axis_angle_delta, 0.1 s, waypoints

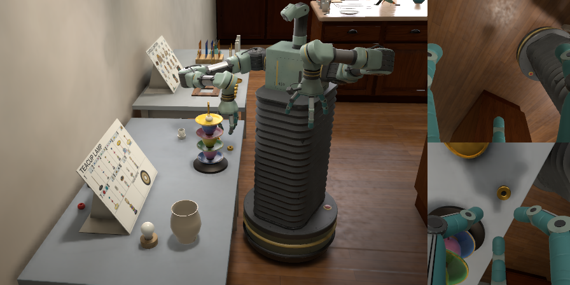R 389 -173 858, 0 0 -100, -33 94 0, 45, tips 0 -31 147, 26 15 147, -26 15 147. L 503 259 1071, 0 0 -100, 0 -100 0, 142, tips 0 82 147, 71 -41 147, -71 -41 147. Base. Camera 1850 778 1704, -72 -51 -47, -57 82 -3

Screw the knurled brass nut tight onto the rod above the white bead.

right position: -1.1 0.0 -4.5; rotation: -0.05 0.15 -0.99 1.6; gripper: 4.6; thumb: 0.0 0.0 0.0; index: 0.0 0.0 0.0; middle: 0.0 0.0 0.0
left rotation: 0.46 -0.89 0.07 0.1
base: -0.1 -0.1 0.0
